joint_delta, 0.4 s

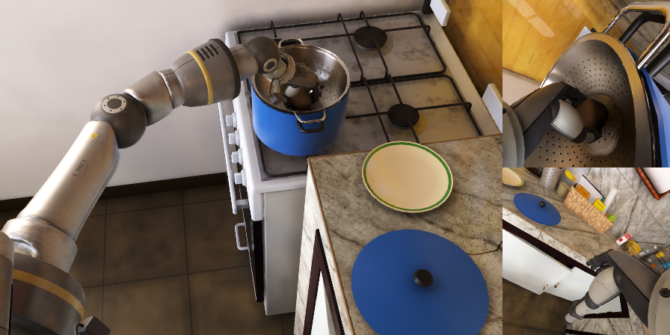R joints 159 19 -72 123 -86 106 -76, 509 30 1112, 0 0 -100, 100 0 0, 81, tips 13 -10 103, 18 89 104, 3 90 105, -11 90 102, -24 88 86. L joints -48 95 81 48 93 -49 -16, 594 789 879, -7 16 -98, -91 -41 0, 44, tips 13 -11 104, 18 -66 105, 3 -68 105, -11 -64 102, -23 -63 92. Torso joints 100. Camera 613 -87 1761, -10 61 -79, 99 12 -3

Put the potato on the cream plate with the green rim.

L546501514499463452499485t500490499i500507499m500503499r500502500l500500500
